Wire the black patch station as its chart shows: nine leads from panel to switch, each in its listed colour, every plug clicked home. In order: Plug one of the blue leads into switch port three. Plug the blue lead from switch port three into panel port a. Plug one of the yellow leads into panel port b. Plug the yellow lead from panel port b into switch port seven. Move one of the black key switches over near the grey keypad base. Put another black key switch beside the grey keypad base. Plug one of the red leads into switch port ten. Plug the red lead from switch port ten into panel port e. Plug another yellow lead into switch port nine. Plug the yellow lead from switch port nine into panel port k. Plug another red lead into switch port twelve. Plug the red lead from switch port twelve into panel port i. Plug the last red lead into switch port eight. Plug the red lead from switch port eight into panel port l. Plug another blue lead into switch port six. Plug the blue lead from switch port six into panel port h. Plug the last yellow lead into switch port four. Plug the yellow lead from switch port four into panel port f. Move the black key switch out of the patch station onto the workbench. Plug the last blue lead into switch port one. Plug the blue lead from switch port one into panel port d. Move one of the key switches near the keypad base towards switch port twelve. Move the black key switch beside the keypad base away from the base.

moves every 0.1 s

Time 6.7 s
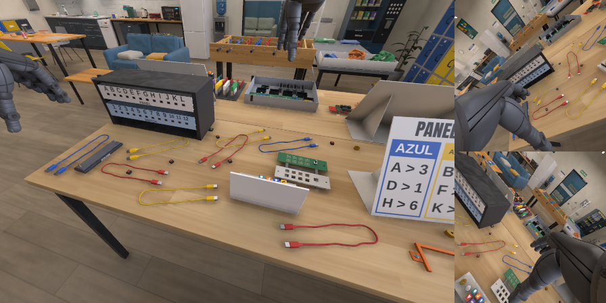C541 R534521355500600500506500600081t513490603i518589604m503590605r489590602l476588586e576492271 L424536320500600500494500400081t513510603i518411604m503410605r489410602l476412586e389510232 E503541

R501499499 L501499499
R501498499 L501498499
R501495498e500495501 L501494499e500495501
R501489498e500490500 L501489498e500489500
R502483498e500483500 L501483498e500483500
R502478498e500479501 L501478498e500478501
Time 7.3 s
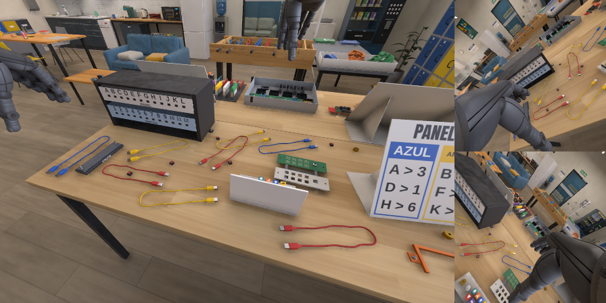C541 R534520355500600500506500600081t513490603i518589604m503590605r489590602l476588586e576492271 L424536320500600500494500400081t513510603i518411604m503410605r489410602l476412586e389510231 E503541

R501473499e499476501 L501472499e501474501
R501468499e498475502 L501468499e502471501
R501470499e498475501 L501469499e502472501
R501472499e499475501 L501472498e501474501
R501474498e500475501 L501474498e500475501
